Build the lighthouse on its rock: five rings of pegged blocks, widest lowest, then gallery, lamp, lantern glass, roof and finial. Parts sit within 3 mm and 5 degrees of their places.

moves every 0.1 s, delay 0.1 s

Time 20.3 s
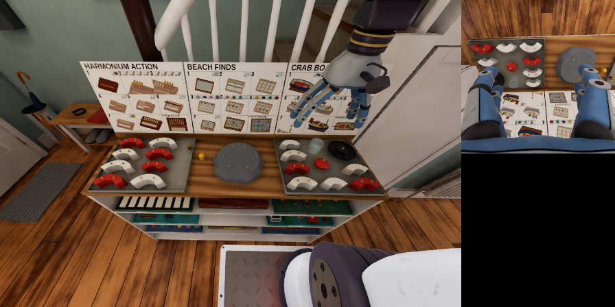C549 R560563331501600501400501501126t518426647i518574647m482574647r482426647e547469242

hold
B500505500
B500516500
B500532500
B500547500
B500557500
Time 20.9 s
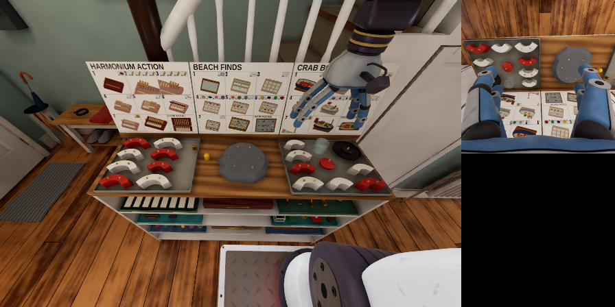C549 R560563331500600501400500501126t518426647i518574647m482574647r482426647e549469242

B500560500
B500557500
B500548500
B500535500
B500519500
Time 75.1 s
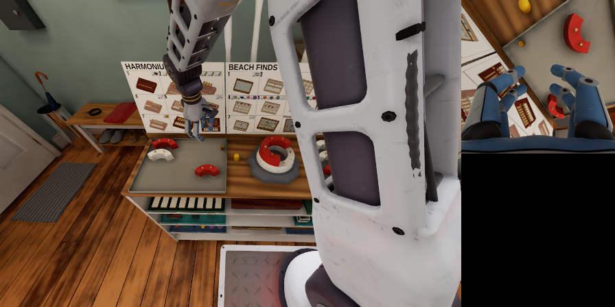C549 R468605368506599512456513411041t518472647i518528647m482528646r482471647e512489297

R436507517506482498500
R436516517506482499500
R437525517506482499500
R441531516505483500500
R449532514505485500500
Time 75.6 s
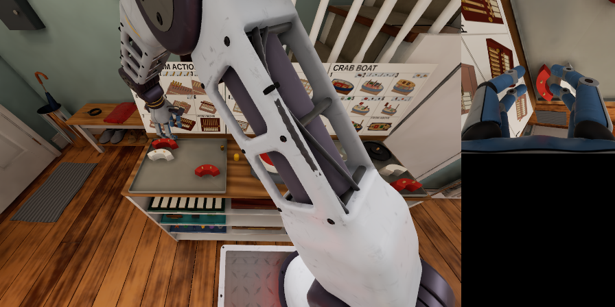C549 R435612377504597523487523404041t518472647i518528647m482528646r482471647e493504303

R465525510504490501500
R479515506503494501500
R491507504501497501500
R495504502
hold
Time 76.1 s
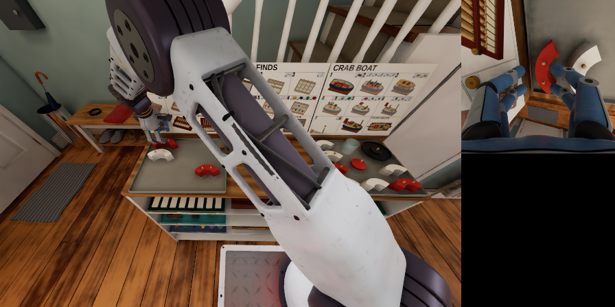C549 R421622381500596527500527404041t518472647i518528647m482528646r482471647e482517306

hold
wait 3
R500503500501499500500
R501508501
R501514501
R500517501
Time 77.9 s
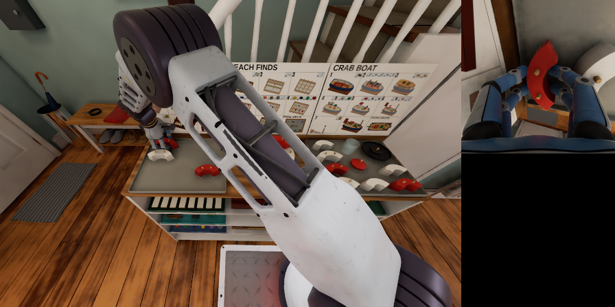C549 R421633381500596528501528404029t518478647i518523647m482528647r482479647e479523309

Rt500522491i500467485m500469487r500531485
Rt500524489i500464481m500466484r500534482
R500500500t500528486i500458476m500461480r500539477
R500494500t500529485i500457474m500459478r500541476
R501486499500501500500
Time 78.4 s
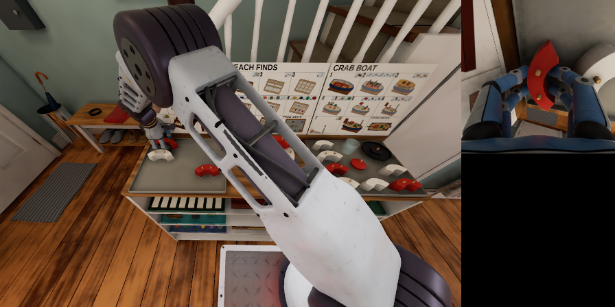C549 R421633381500596528501528404025t518480646i518522646m482524646r482481646e479523309

R508472498500504500500t500526488i500459478m500462481r500537480
R518460496500508500500t500520492i500468485m500470488r500529486
R532451492500515500500t500523490i500464482m500466485r500533483
R544451489500521500500t500526488i500459477m500463481r500537480
R555455487500525500500t500528486i500456474m500459478r500540477
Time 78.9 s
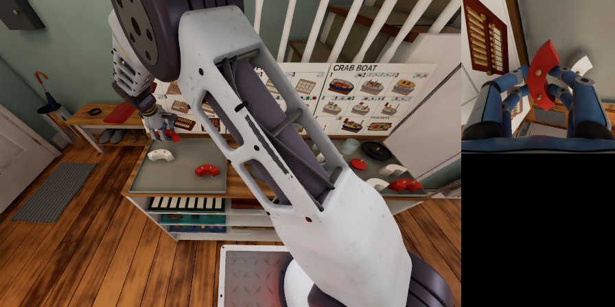C549 R431616379504596528486528405025t519481645i518522646m482524646r482481646e486511305

R560463485499528499500
R562476485499529499500r500540476
R562488485499529499500
R563496485499530500500
R563499484499530500500
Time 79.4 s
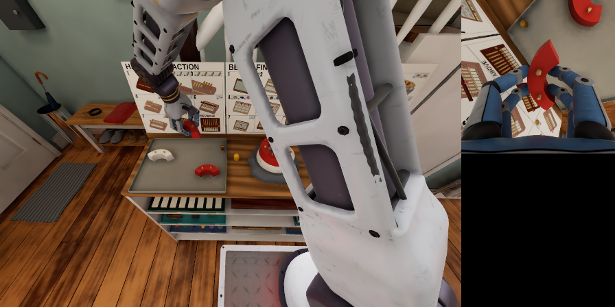C549 R461602371516596522443527422025t519481645i518522646m482523646r482481646e502493297

R563500484500529499500
R562500485500529499500
R562500485499529499500
R563500486499529500500
R563499485500529500500
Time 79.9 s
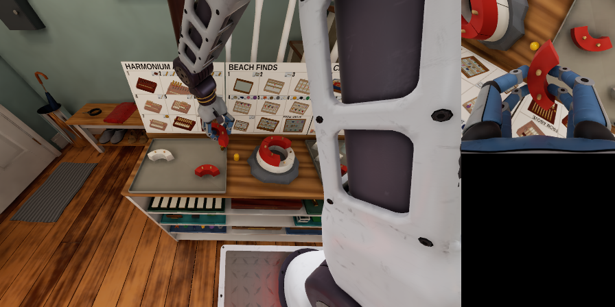C549 R494602363524596511412527461025t519481645i518522646m482523646r482481646e517485293

R562499485500529499500
R562499485499529499500
R562500486499529500500
R562500485500529500500
R562500485500529500500
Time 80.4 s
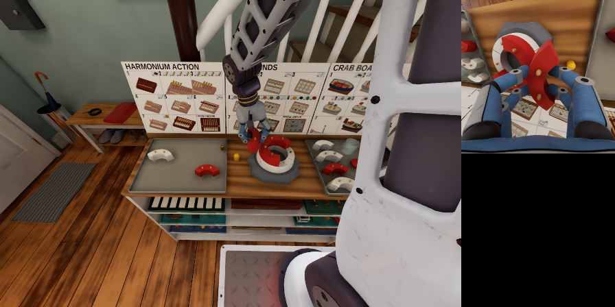C549 R526602356526597498404526509025t519481645i518522646m482523646r482481646e531480290

R561499486500528499500
R558500487500526499500
R548505489500522499500
R537510491500517500500
R521518495499510500500
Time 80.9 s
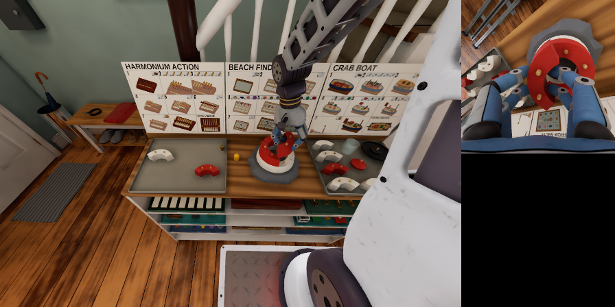C549 R554604349522597487417526550025t519481645i518522646m482523646r482481646e544478288

R510522497500505499500
R503521499500501499500
R501514500t499528486i501456473m501459478r501540477
R500507501
hold
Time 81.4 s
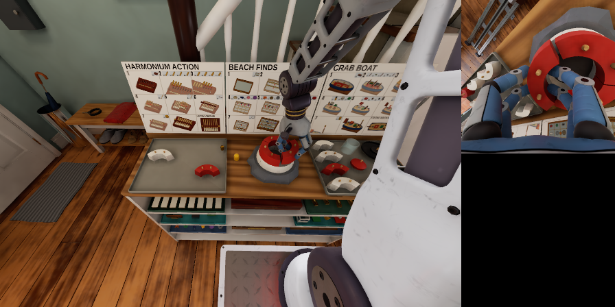C549 R558613348521597485421526555025t519481645i518522646m482524646r482481646e546480294

hold
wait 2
R499502501501500502500
R498503501502499503500
R498504501502499504500
R498503501502499503500
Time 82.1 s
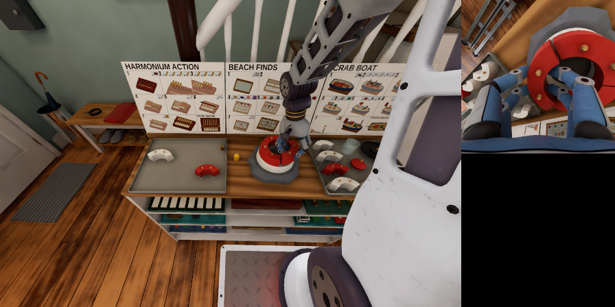C549 R558614348519597487420523555025t518481645i518522646m482524646r482481646e546481295

R499504501501499502500
R499505500
R500506500
R500505500
R500505500
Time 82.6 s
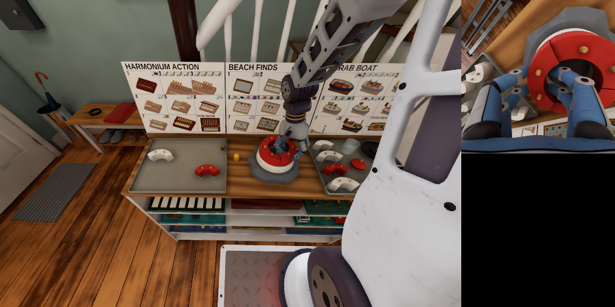C549 R557616348517598489419520555025t518481645i518522646m482524646r482481646e547481296

R500505500
Ri501456473m501459478r501539477
Ri501456473m501459478r501539477
Ri501456473m501459479r501539478
Rt500527487i501456473m501459479r501539478
Ri501456473m501459479r501539478
Ri501456473m501459479r501539478
R500501500t499521491i501465482m501468486r501531485
Rt500507498i500487496m500488497r500512497
R500500500t500499500i500500501m500500501r500500501
Ri500501500m500501500r500499500
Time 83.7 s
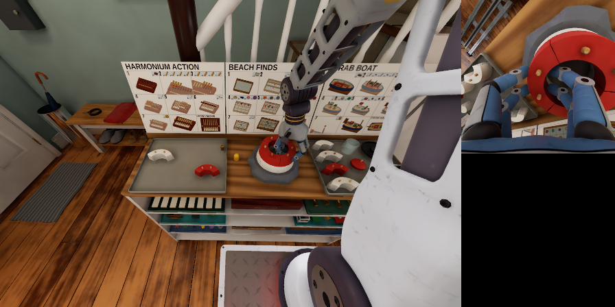C549 R557617348517598489419520555027t519480646i518523647m482524647r482480646e547482297

Rt500499500
Ri500500499m500500499r500500499
Rt500498499i500502499m500502499r500498499
Rt500495500i500505500m500504500r500494500
Rt500494500i500505500m500505500r500492500
R500499500t500496501r500495501
R500493500t500498501i500501500m500501500
R500486500i500499500m500498500
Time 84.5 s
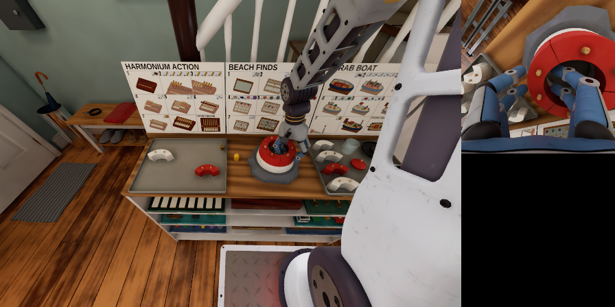C549 R557617348517598489419520555040t519473646i518529647m482530646r482472646e547482297

R500477500
R502471499500501500500
R509474496501505501500
R519483492502511503500
R532493486504519504500
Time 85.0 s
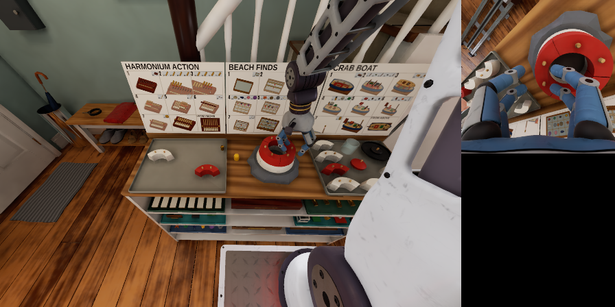C549 R559606348516598489420519557040t519472647i518528647m482529646r482472647e548478288

R544499481505525505500
R552507477506529505500
R556514476507532505500
R557522475508533504500
R557529475509533503500
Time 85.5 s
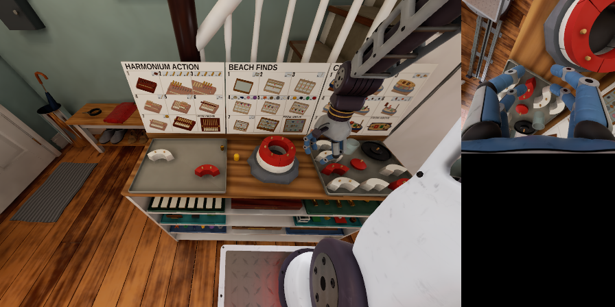C549 R581607338503600494451506587040t519472647i518528647m482529646r482472647e559475281

R552532476508530501500
R544530480507525500500
R530522486505517499500
R518513492503510499500
R508506496502505499500
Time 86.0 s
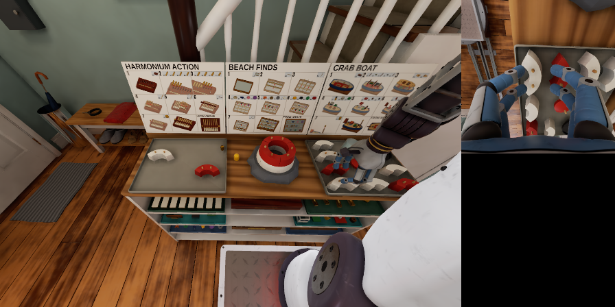C549 R605621328499600507497493600040t519472647i518528647m482529646r482472647e574479282

R504503499501503500500
hold
R501501500
hold
hold
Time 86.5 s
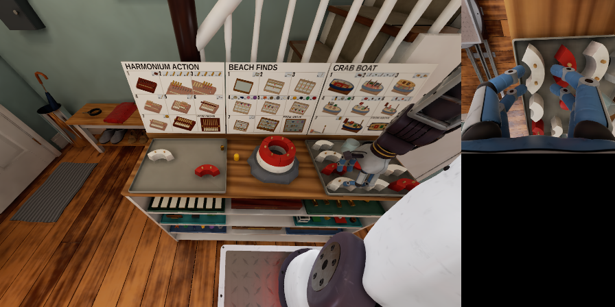C549 R607623327500600509502491600040t519472647i518528647m482529646r482472647e576480283

hold
R501502500500499500500
R502506499
R502512499499499499500
R500515499
R500517500
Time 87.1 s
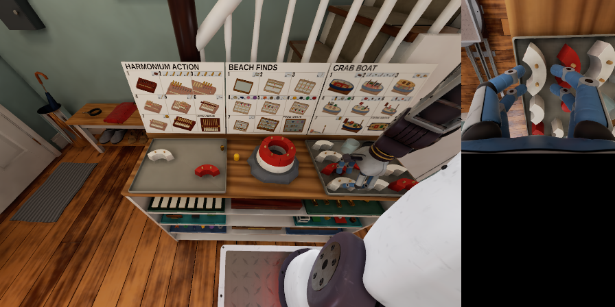C549 R608626326501600508501492600040t519472647i518528647m482529646r482472647e578481284

R500517500t500502500i500498500m500499500r500502500
R500514500t500505500i500495500m500496500r500505500
R500509500r500505500
Rt500505500i500495500m500496500r500505500
R500502500t500502500i500499500m500496500r500502500
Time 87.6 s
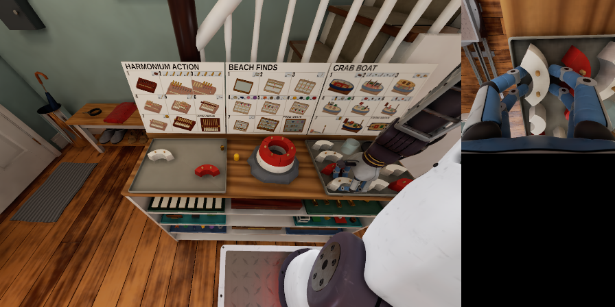C549 R608633326501600508500492600032t519476647i518525647m482525646r482475647e582485290

Rt500499500m500496500r500500499
Rt500502500i500498500m500499500r500502500
R500500500t500514496i500481494m500483495r500519494
Rt500525489i500465484m500468485r500535484
Rt500532484i500456475m500458476r500543475
Rt500530484r500541476
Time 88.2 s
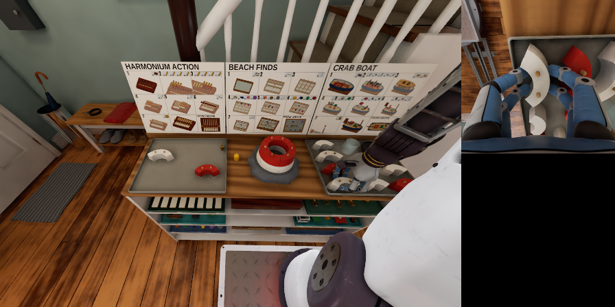C549 R608633326501600508500492600026t518480646i518522646m482522646r482479646e582485290

R500499500t501529485m500459477r500540477
R500492500
R498483501500501500500
R491469506500506500500
R481457513500512500500
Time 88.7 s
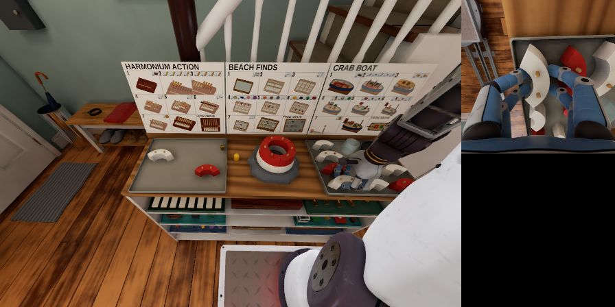C549 R607629327501600508502492600025t517481646i518522646m482522646r482480646e580483288

R467449522500520500500
R455449529500527500500
R448457534500532500500
R445467535500534501500
R444481537500535501500
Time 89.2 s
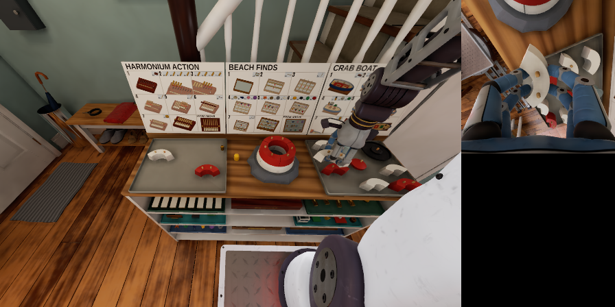C549 R584604342505600507548491587025t517481646i518522646m482522646r482480646e558474275

R443492538500535500500
R446500536500533500500
R451501532501530500500
R465503523501522501500
R478506514500514501500
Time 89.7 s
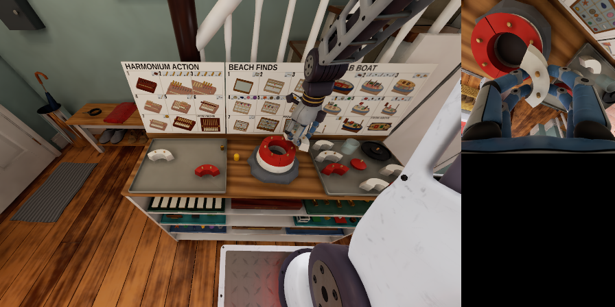C549 R560602357509600504584490553025t517480646i518522646m482522646r482480646e551476283

R490506506500507501500
R495504504500504501500
Ri499458476m499459477r499540478
Ri499458476m499459477r499540478
Rt502528486i499458476m499459477r499540478
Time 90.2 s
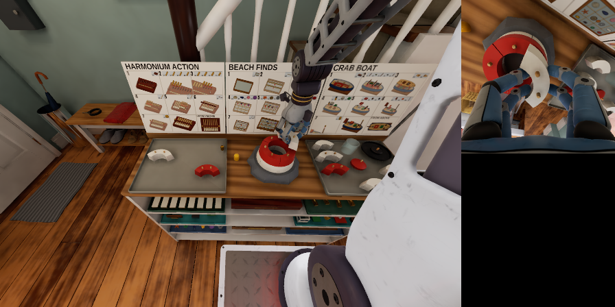C549 R556604360508600503589492544025t517480646i518522646m482522646r482480646e549478288

R500500500i499458476m499459477r499540478
Ri498458476m498459477r498540478
Ri498458476m498459477r498540478
Ri498458476m498459477r498540478
Ri498458476m498459477r498540478
Ri498458476m498459477r498540478
R500501500501500500500i498458476m498459477r498540478
R500502500501501500500i498458476m498459477r498540478
R501503499i498458476m498459477r498540478
R501504500501501500500i498458476m498459477r498540478
R501504500i498458476m498459477r498540478
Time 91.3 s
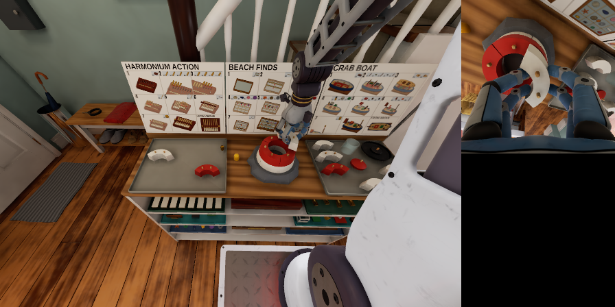C549 R556605360508600504590491543025t517480646i518522646m482522646r482480646e549478288

R500504500i498458476m498459477r498540478
R500505500i498458476m498459477r498540478
R499505500i498458476m498459477r498540478
R500505500i498458476m498459477r498540478
R500505500i498458476m498459477r498540478
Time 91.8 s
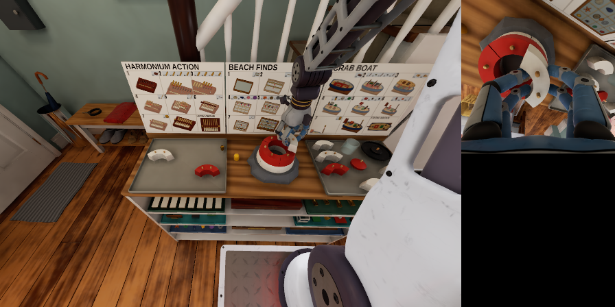C549 R556607360508600505590491543025t517480646i518522646m482522646r482480646e549478289

R500504500i498458476m498459477r497540478
Ri497458476m497459477r497540478
Rt503528486i497458476m497459477r497540478
Ri497458475m497459477r497540478
Ri497458475m497459477r497540478
Ri497458475m497459477r497540478
Rt501523489i498465482m498466483r498533484
Rt501509497i499485496m499486496r499514496
R500500500t500499500i500500501m500500501r500500501
Ri500501500m500501500r500499500
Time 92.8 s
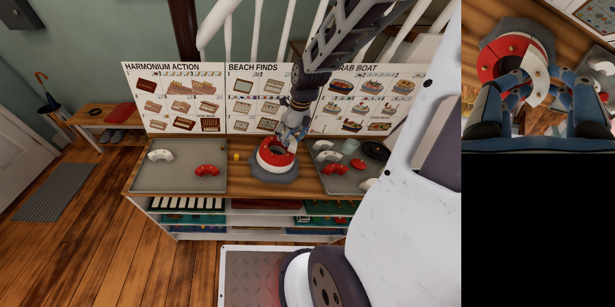C549 R556608360507600505590491543026t517480646i518522646m482522646r482479646e549479290

hold
Rt500500499i500500499m500500499r500500499
Rt501498500i500501500m500501500r500498500
Rt501496500i500503500m500504500r500496500
Rt501496500i500504500
R500499500t500497500i500503500
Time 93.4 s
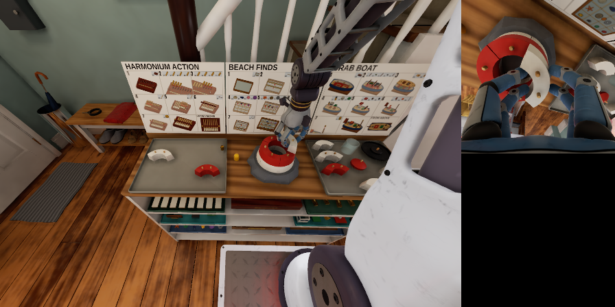C549 R556608360508600505590491543033t518476646i518525647m482526646r482476646e549478290

R500493500i500501500m500500499
R500485500m500499500r500499500
R504476500500497500500t500499501m500500501
R511472500500493500500
R527480501500484500500
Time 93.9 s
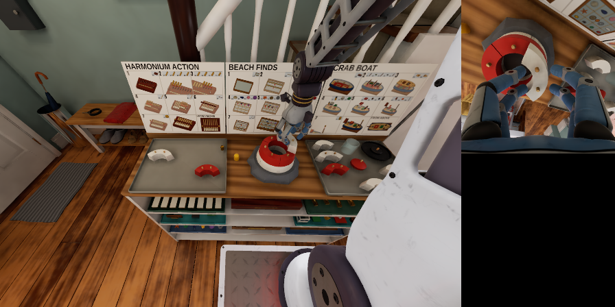C549 R557601360508600505589491545039t518473646i518528647m482528646r482473646e549476284

R541496501500475500500r500499500
R555513501499467500500
R562524501500461500500
R566533502500459500500
R566536502500459499500
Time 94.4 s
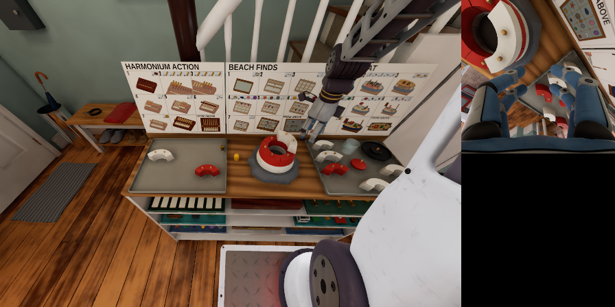C549 R582604360504600508554491583040t518472647i518528647m482528647r482472646e562479290

R559537502500463499500
R550536501501468499500
R534529500501478499500
R519519500500488499500
R507509500500495499500
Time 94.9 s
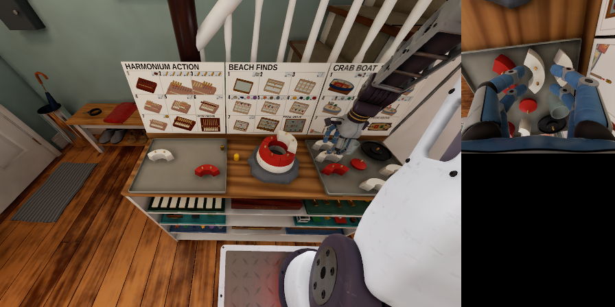C549 R606620361500600509507491599040t518472647i518528647m482528647r482472646e576488299

R502505501
hold
hold
hold
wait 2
R501503500500499500500
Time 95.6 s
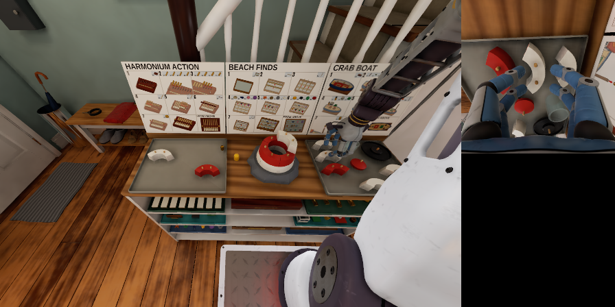C549 R608623361500600509502491600040t518472647i518528647m482528647r482472646e577489301

R501506500500498500500
R501511500
R500515499
R500518500
R500517500t501502500i500498500m500498500r500501501
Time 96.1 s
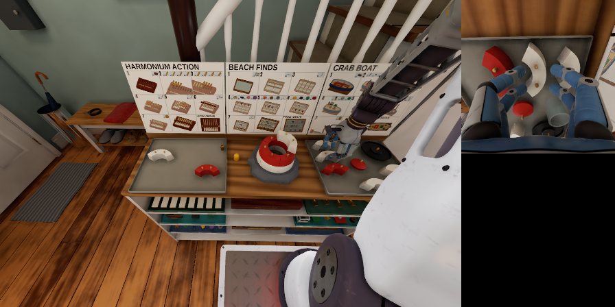C549 R608627361500600509500491600040t518472647i518528647m482528647r482472646e579491303

R500514500t501505500i500495500m500494500r500504501
R500509500t500505500i500495500r500504500
R500504500t500505500i500495500m500494500r500505500
Rt500501500i500498500m500498500r500501500
Rt500512496i500483494m500483494r500517494
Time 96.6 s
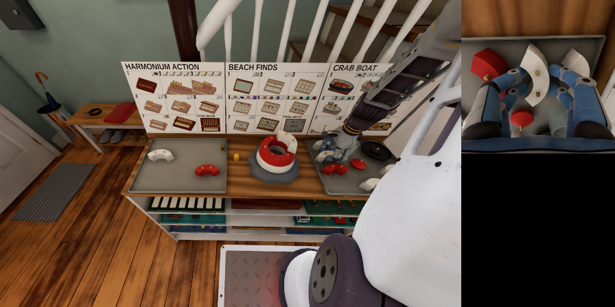C549 R608633361500600509500491600031t518477647i518524647m482523647r482475647e581494306

Rt500523490i500468485m500467484r500533485
Rt500531484i500457476m500457475r500544476
Ri500459477r500542477
Rr500540478
hold
R500499500
R500493500
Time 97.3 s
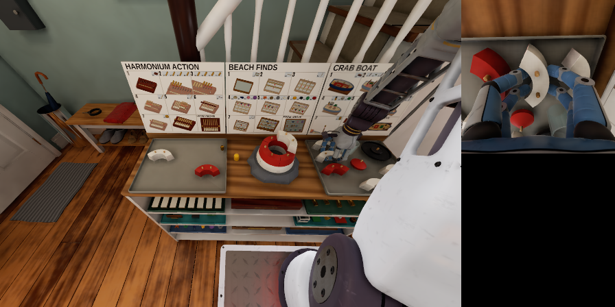C549 R608633361500600509500491600025t517480645i518521645m482521646r482478645e581494307

R499485500
R494472500500498500500
R487461500500495500500
R473453500500489500500
R460451501500484501500
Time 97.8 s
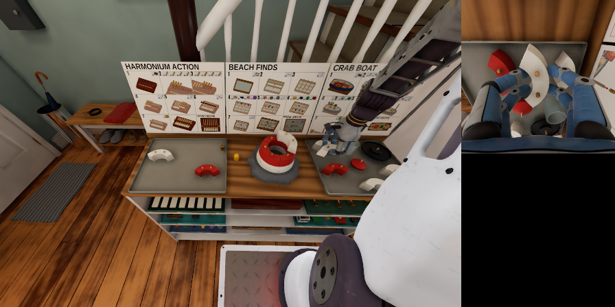C549 R605620361500600509496491599025t517480645i518521645m482521646r482478645e576489301

R448450501500479501500
R441451502499477500500
R436458502499475500500
R435467501499475501500
R436480501500474501500
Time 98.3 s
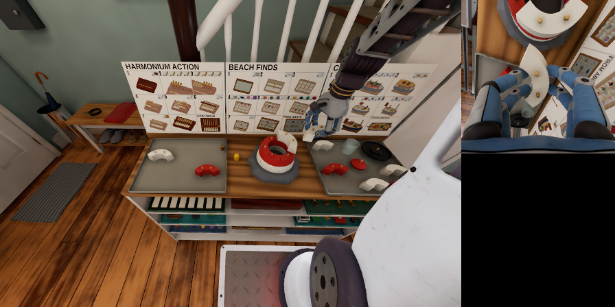C549 R576597362497600508459492591025t517480645i518521645m482521646r482478645e559477286

R436491501500474501500
R437499502500475501500
R440501502500477501500
R450505502500480501500
R462511501499485501500t502528486i499460477m499459476r499540478
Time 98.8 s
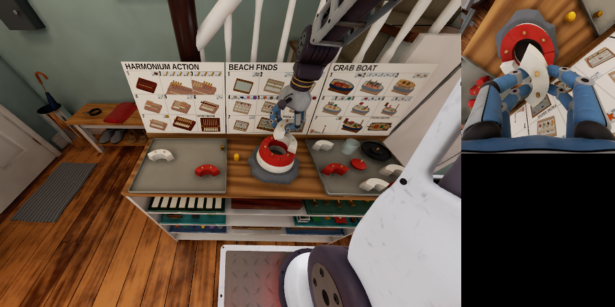C549 R545593362494600506425492565025t517480645i518521645m482521646r482478645e548475282

R478519500500491501500i499460477m499459476r499540478
R490524500500496500500i499460477m499459476r499540478
R497520500i498460477m499459476r498540478
R499514500i498460477m498459476r498540478
R500506500i498460477m498459476r498540478
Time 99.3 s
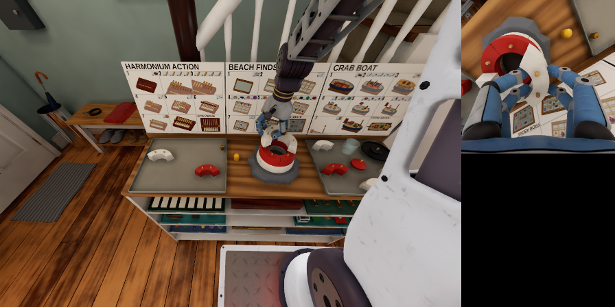C549 R536603362493600504418492556025t517480645i518521645m482521646r482478645e545478288

Ri498460477m498459476r498540478
R501500500i498460477m498459476r498540478
Ri498460477m498459476r498540478
Ri498460477m498459476r498540478
Ri498460477m498459476r498540478
Ri498460477m498459476r498540478
Ri498460477m498459476r498540478
Ri498460477m498459476r498540478
R501501499i498460477m498459476r498540478
R502503498i498460477m498459476r498540478
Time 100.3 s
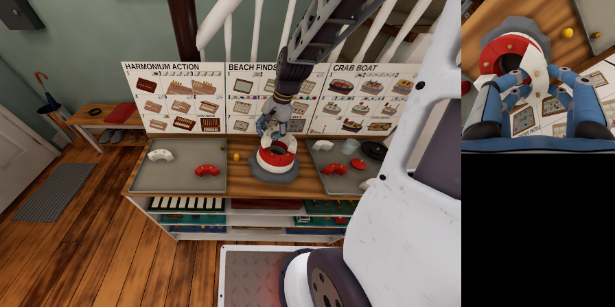C549 R536604362493600505418492556025t517480645i518521645m482521646r482478645e545478289

R503504498500501500500i498460477m498459476r498540478
R503504499i498460477m498459476r498540478
R502504499i498460477m498459476r498540478
R501505499i498460477m498459476r498540478
R500505500t502528486i498460477m498459476r497540478
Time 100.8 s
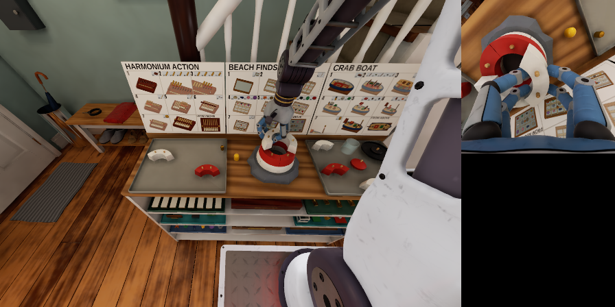C549 R538606362493600505418492557025t517480645i518521645m482521646r482478645e545478290

R500505500i497460477m497459476r497540478
R500505500i497460477m497459476r497540478
R500505499i497460477m497459476r497540478
R500503500i497460477m497459476r497540478
Ri497460477m497459476r497540478
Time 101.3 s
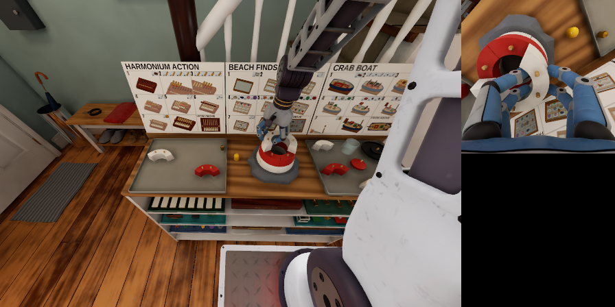C549 R538608362493600505418492557025t517480645i518521645m482521646r482478645e545479291

Ri497460477m497459476r497540478
Ri497460477m497459476r497540478
Ri497460477m497459476r497540478
Ri497460477m497459476r497540479
Rt501522490i498468485m498467484r497531486
R500501500t501508498i499488497m499488497r499512497
Rt500499500i500500501m500500501r500500501
Ri500501500m500501500r500499500
R500501500t500500499
Rt500500499i500500499m500500499r500500499
Rt500498500i500502500m500502500r500498500
Rt501496500i500503500m500503500r500497500
hold
R500499500
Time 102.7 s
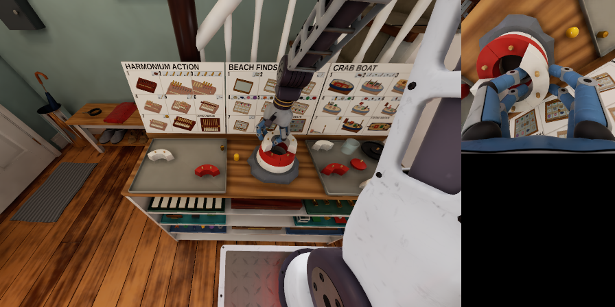C549 R538608362493600505418492557035t517475646i518525646m482525646r482474646e545479291

R500493500m500502500
R499486500t500499501i500501500
R496477500500498500500
R491473500500495500500t500499501i500501501r500499501
R479477501499488499500m500501500
